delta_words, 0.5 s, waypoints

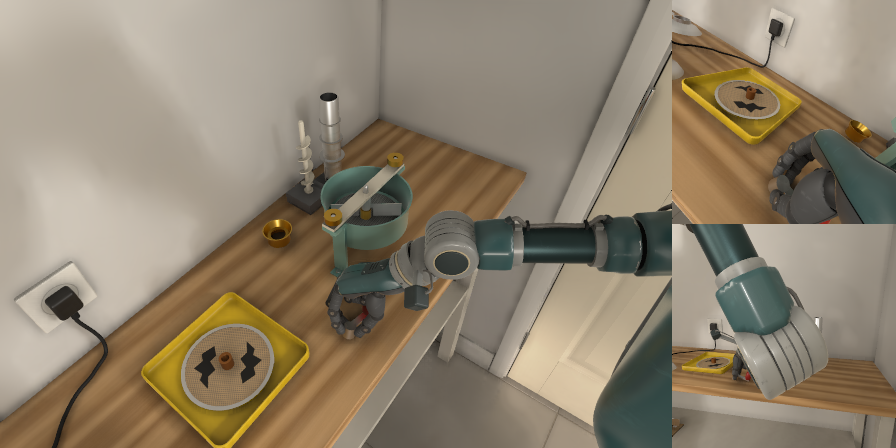R -2 619 378, -18 96 -23, -92 -8 39, 12, tips 15 35 123, 24 61 125, 6 61 124, -10 40 59, -21 40 54. Base. Camera 640, -3 71 70, 100 4 0

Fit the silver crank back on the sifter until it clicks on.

R right 1 up 96 away 12 tipaway 4 cw 4 tipright 3 close 12t501515495i498492498m500493497r500501498l500502497 B500500500
